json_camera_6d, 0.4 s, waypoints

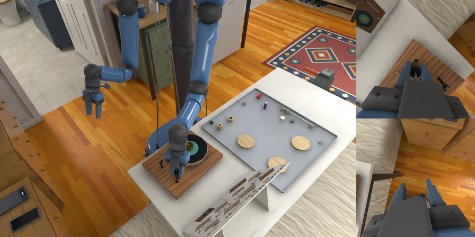R -430 -23 1308, -11 89 45, -90 -28 33, 50. L -5 243 1134, -2 83 56, -94 -20 27, 27. Base. Camera 1109, -6 -68 -73
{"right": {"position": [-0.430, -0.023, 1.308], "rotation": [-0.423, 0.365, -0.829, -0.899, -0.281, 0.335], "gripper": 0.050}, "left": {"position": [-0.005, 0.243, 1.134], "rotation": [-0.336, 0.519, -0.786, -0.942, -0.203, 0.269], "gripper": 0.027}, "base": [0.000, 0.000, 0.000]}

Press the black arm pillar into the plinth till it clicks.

{"right": {"position": [-0.430, -0.023, 1.308], "rotation": [-0.422, 0.364, -0.830, -0.900, -0.281, 0.334], "gripper": 0.050}, "left": {"position": [-0.010, 0.246, 1.136], "rotation": [-0.336, 0.519, -0.786, -0.942, -0.203, 0.269], "gripper": 0.000}, "base": [0.000, 0.000, 0.000]}
